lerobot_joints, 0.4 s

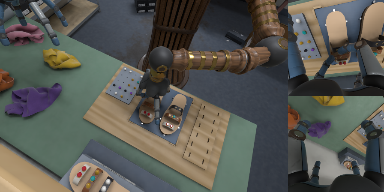R joints 93 92 -68 109 95 -95 -43, 555 -608 350, 28 1 -96, 47 87 14, 195, tips 0 -110 179, 109 0 179, 0 109 179, -109 0 179. L joints 9 82 -88 89 81 -92 5, 642 -135 102, 1 1 -100, -26 96 0, 21, tips 0 21 163, 146 0 158, 0 -20 163, -144 0 159. Torso joints 265. Camera 945 -174 743, -42 0 -91, -13 99 6
{"right_j1.pos": 93.2, "right_j2.pos": 92.1, "right_j3.pos": -67.5, "right_j4.pos": 109.4, "right_j5.pos": 95.1, "right_j6.pos": -94.7, "right_j7.pos": -43.3, "right_grip.pos": 100, "right_thumb_x.pos": 0.0, "right_thumb_y.pos": -109.6, "right_thumb_z.pos": 178.9, "right_index_x.pos": 109.4, "right_index_y.pos": 0.0, "right_index_z.pos": 179.0, "right_middle_x.pos": 0.0, "right_middle_y.pos": 109.4, "right_middle_z.pos": 179.0, "right_ring_x.pos": -109.4, "right_ring_y.pos": 0.0, "right_ring_z.pos": 179.0, "left_j1.pos": 8.7, "left_j2.pos": 81.8, "left_j3.pos": -87.9, "left_j4.pos": 89.2, "left_j5.pos": 81.1, "left_j6.pos": -92.0, "left_j7.pos": 5.5, "left_grip.pos": 11, "left_thumb_x.pos": 0.0, "left_thumb_y.pos": 20.8, "left_thumb_z.pos": 162.6, "left_index_x.pos": 145.6, "left_index_y.pos": 0.0, "left_index_z.pos": 157.6, "left_middle_x.pos": -0.2, "left_middle_y.pos": -20.1, "left_middle_z.pos": 162.7, "left_ring_x.pos": -144.2, "left_ring_y.pos": 0.0, "left_ring_z.pos": 159.2, "t1.pos": 264.7}

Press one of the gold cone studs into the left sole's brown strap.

{"right_j1.pos": 93.2, "right_j2.pos": 92.1, "right_j3.pos": -67.6, "right_j4.pos": 109.5, "right_j5.pos": 95.0, "right_j6.pos": -94.6, "right_j7.pos": -43.2, "right_grip.pos": 100, "right_thumb_x.pos": 0.0, "right_thumb_y.pos": -109.6, "right_thumb_z.pos": 178.9, "right_index_x.pos": 109.4, "right_index_y.pos": 0.0, "right_index_z.pos": 179.0, "right_middle_x.pos": 0.0, "right_middle_y.pos": 109.4, "right_middle_z.pos": 179.0, "right_ring_x.pos": -109.4, "right_ring_y.pos": 0.0, "right_ring_z.pos": 179.0, "left_j1.pos": 0.7, "left_j2.pos": 81.9, "left_j3.pos": -88.3, "left_j4.pos": 88.1, "left_j5.pos": 81.6, "left_j6.pos": -91.5, "left_j7.pos": 8.6, "left_grip.pos": 11, "left_thumb_x.pos": 0.0, "left_thumb_y.pos": 20.8, "left_thumb_z.pos": 162.5, "left_index_x.pos": 145.5, "left_index_y.pos": 0.0, "left_index_z.pos": 157.8, "left_middle_x.pos": -0.2, "left_middle_y.pos": -20.0, "left_middle_z.pos": 162.4, "left_ring_x.pos": -147.1, "left_ring_y.pos": 0.0, "left_ring_z.pos": 157.0, "t1.pos": 266.0}
